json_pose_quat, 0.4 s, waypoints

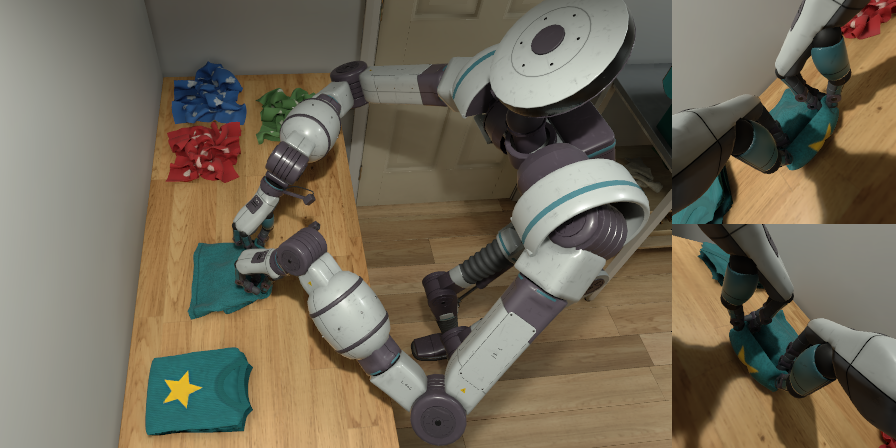R 685 -120 854, -1 0 -100, 92 40 -1, 0, tips 22 46 154, 31 67 155, 7 64 155. L 691 4 853, 0 0 -100, -89 45 0, 0, tips 21 -46 154, 30 -65 156, 5 -62 153. Base. Camera 710 720 2019, -17 -59 -79, -98 20 5
{"right": {"position": [0.685, -0.120, 0.854], "rotation": [0.002, -0.546, -0.837, 0.004], "gripper": 0.000, "thumb": [0.022, 0.046, 0.154], "index": [0.031, 0.067, 0.155], "middle": [0.007, 0.064, 0.155]}, "left": {"position": [0.691, 0.004, 0.853], "rotation": [0.003, -0.526, 0.851, 0.000], "gripper": 0.000, "thumb": [0.021, -0.046, 0.154], "index": [0.030, -0.065, 0.156], "middle": [0.005, -0.062, 0.153]}, "base": [0.000, 0.000, 0.000]}

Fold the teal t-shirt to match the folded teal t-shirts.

{"right": {"position": [0.679, -0.121, 0.852], "rotation": [0.001, -0.550, -0.835, 0.001], "gripper": 0.037, "thumb": [0.021, 0.029, 0.153], "index": [0.029, 0.087, 0.155], "middle": [0.006, 0.086, 0.154]}, "left": {"position": [0.685, 0.003, 0.852], "gripper": 0.038, "thumb": [0.022, -0.029, 0.153], "index": [0.030, -0.087, 0.154], "middle": [0.006, -0.086, 0.155]}}
